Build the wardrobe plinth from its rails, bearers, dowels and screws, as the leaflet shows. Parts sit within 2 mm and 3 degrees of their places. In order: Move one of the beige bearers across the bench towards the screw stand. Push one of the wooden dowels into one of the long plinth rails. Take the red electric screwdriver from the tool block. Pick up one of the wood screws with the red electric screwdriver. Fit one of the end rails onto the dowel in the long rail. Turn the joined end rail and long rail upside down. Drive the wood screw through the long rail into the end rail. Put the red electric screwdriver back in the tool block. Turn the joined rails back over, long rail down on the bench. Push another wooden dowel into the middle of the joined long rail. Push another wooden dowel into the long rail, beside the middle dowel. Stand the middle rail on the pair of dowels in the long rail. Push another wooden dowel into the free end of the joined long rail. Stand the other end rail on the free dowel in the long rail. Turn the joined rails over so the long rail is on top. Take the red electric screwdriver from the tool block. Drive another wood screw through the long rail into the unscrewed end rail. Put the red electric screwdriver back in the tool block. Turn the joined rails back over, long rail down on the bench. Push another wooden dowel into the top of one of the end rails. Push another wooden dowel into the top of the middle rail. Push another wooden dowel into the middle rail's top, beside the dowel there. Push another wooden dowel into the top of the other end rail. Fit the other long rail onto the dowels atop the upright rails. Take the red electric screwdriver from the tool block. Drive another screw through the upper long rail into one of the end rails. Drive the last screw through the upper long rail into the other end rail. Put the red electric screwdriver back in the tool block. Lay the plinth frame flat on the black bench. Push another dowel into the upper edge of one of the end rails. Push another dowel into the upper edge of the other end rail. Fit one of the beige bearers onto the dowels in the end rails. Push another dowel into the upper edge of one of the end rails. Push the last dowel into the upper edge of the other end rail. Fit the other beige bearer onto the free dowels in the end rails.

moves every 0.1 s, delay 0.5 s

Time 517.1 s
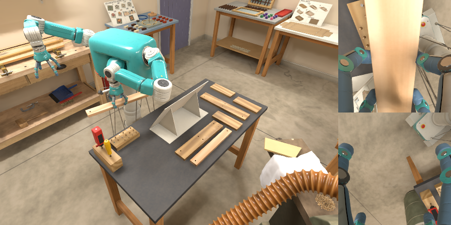C541 R324656528499600500587501450126t500427623i572500623m500572623r428500623e294613592 L425692501498600505401498514066t500539622i540500623m500460623r461500623e495651475

R501498501 L537524465501470498500i450497471m501550472r549497472
L540531466500471497500i450497471m501550472r549496472
L541536470499473497500i450496471m501550472r549496472
L542539474499476497500i450496471m501550472r549496472
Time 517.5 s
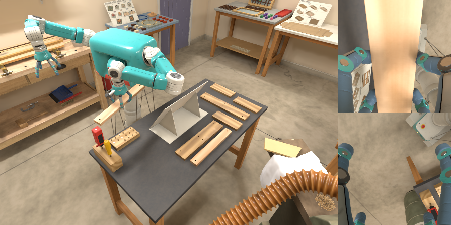C541 R324657527500600501587501450126t500427623i572500623m500572623r428500623e294613592 L433687488494599511404498473066t500539622i540500623m500460623r461500623e507648479

L542540477498478497500i450496471m501550472r549496472
L540542480498480497500i450496471m501550472r549496472
L539545482498482497500i450496471m501550472r549496472
L537547485497484497500i450496471m501550472r549496472
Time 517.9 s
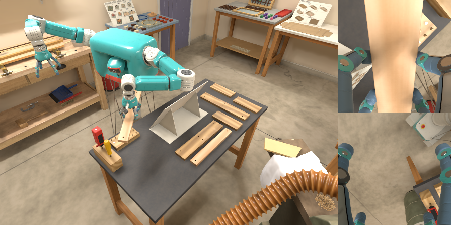C541 R325657527500600500587501450126t500427623i572500623m500572623r428500623e294613592 L448697473493599511426502433066t500539622i540500623m500460623r461500623e521648487

L536548488497486496500i450496471m501550472r549496472e505511505
L533547489497487497500i450496471m501550472r549496472e502514503
L529542490498489497500t500466485i450496471m501550472r549496472e501515502
L523533494498492498500i450496471m501550472r549496472
